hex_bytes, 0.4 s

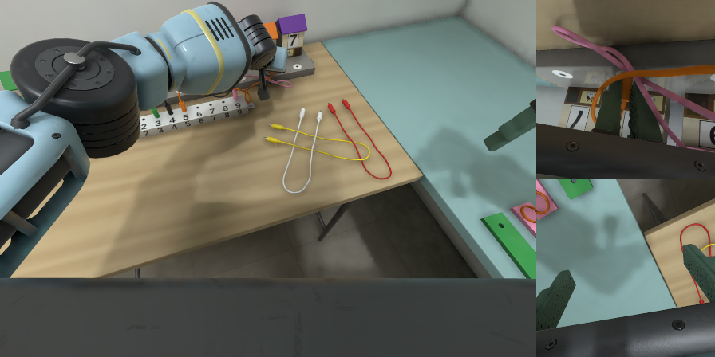R 391 258 214, -1 100 8, -100 -1 -7, 110. L 3 397 588, 15 70 70, -98 0 21, 10. Base. Head 0 60. Camera 443, 0 87 50, 100 0 0

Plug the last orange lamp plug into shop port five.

8008008008008008000007FC8017FB8017F3802C53800800800800800
